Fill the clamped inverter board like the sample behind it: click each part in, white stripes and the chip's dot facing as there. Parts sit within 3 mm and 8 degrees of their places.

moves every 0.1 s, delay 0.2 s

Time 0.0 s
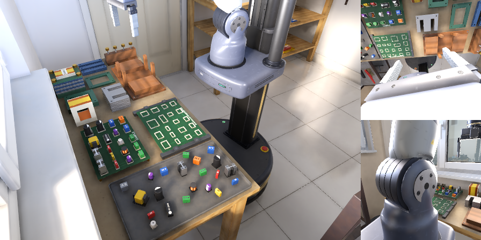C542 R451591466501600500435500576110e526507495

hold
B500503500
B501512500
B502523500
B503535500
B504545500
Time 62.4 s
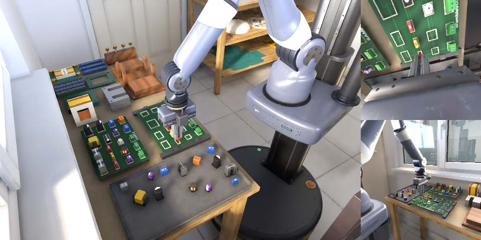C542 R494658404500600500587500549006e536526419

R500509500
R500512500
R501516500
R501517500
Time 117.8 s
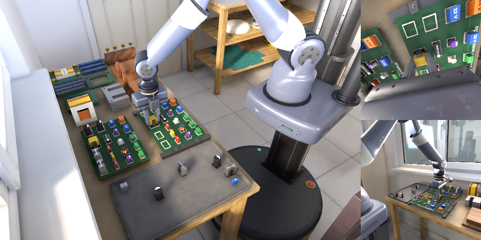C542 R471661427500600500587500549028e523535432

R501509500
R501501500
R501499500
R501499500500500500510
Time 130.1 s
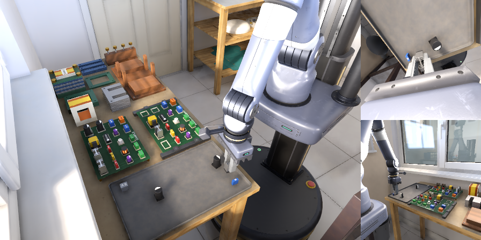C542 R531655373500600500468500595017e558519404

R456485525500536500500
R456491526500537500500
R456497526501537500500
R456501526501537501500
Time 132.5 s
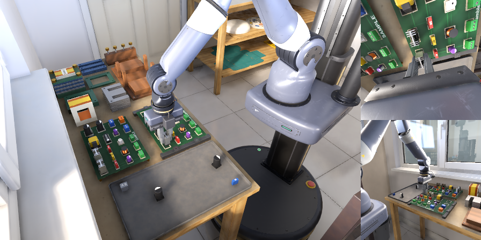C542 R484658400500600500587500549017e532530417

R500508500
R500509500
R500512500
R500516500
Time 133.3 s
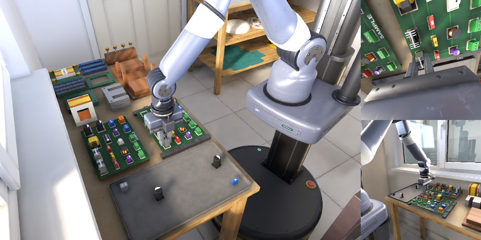C542 R484661400500600500587500549017e530533416

R501501500
R501499500
R501499500500501500510
R501499500500501500508
hold
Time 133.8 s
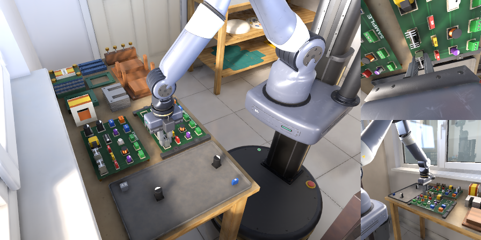C542 R484661400500600500587499549017e530532417

R500499501
R500498501
R500491500
R500484500
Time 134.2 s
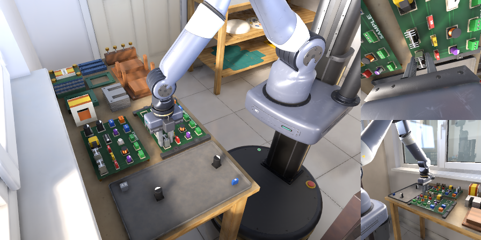C542 R484660400501600500588499548025e530532417

R501479500
R504478499500499501506
R515482494500498500500
R527488488500497500500
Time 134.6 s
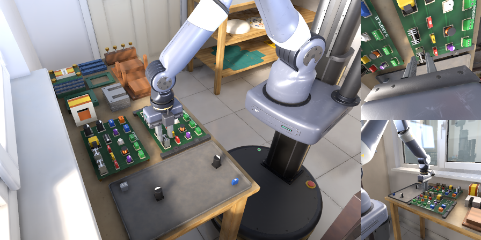C542 R485652400500600500587500549029e535527418

R540492482500495500500
R550496477499494500500
R555500474499494500500
R555503475500494500500
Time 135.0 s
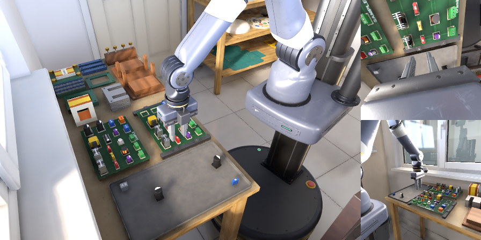C542 R497648394500600500585500553031e542523416

R549508477500494499500
R541511481500495499500
R526513488
R513512495
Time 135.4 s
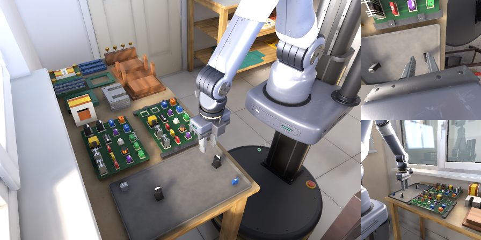C542 R519651383500600500580500561031e553518410

R504507499499499499500
hold
hold
hold
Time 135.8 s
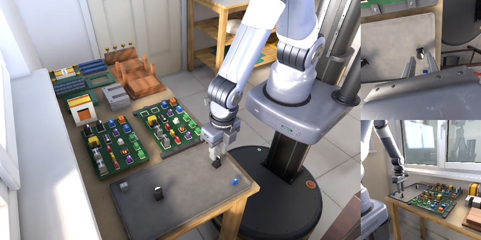C542 R525655381500600500578500562031e554520406

hold
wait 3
R500507500
R499514500
R499518500
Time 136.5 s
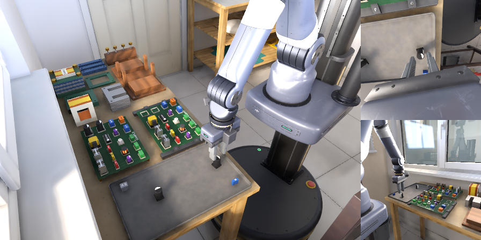C542 R525656381500600500578500562031e553521405

R500518500
R501515500
R500511500500500501469
hold
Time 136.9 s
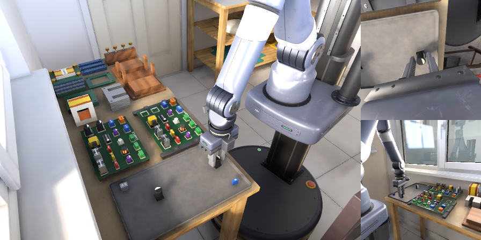C542 R525663381501600500578500562031e548525401

R500501501
hold
R500498501
R499491502
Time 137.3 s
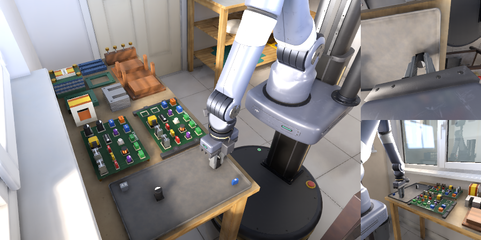C542 R524665381500600500578500562021e547526400

R496482505
R485473516500501500500
R473468528500502500500
R464471536500503500500
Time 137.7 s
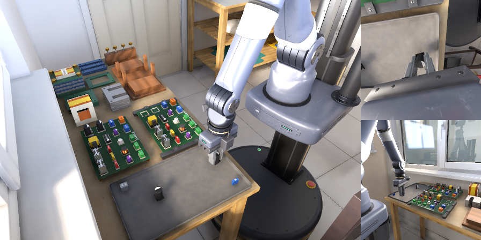C542 R521658384500600500578500562021e550522406

R458478541501503500500
R456486545501503500500
R454491546501504500500
R453495546501504500500
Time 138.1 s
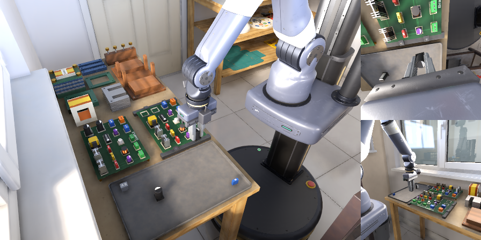C542 R507648398500600500581500559021e549518417

R453498546501503501500
R453501546500503501500
R454504546500504500500
R454508545501504500500
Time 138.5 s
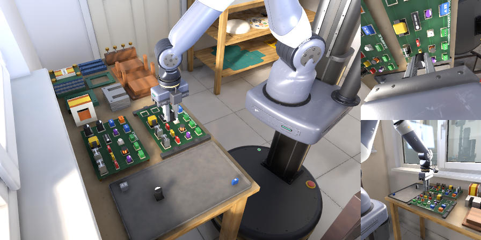C542 R484646420500600499584500554021e538523430

R457513543501503501500
R464518536501503501500
R474521526
R486520513500501500500
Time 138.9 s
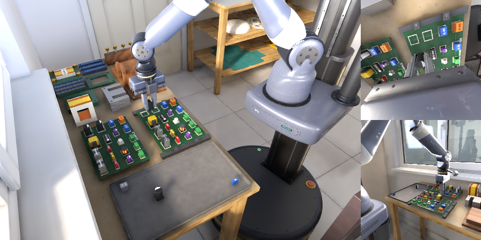C542 R466652438500600500587500549021e526532438

R495516505
R500509500
R501503499
hold
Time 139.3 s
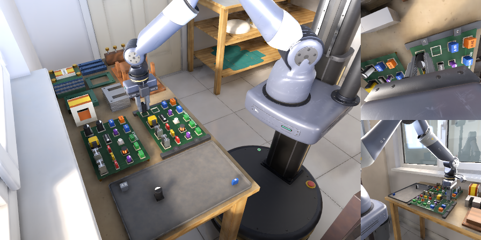C542 R462658442501600500587500549021e521538440

hold
hold
hold
R502499500
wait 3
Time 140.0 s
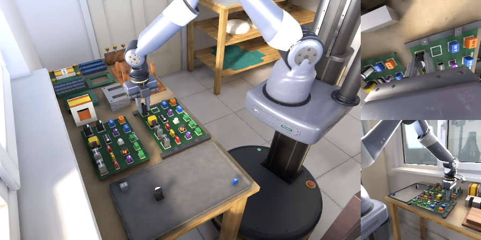C542 R462659442500600500587500549021e520538440

R500503499
R500507499500499500500
R500509500
R501509501
R501510500500500501500
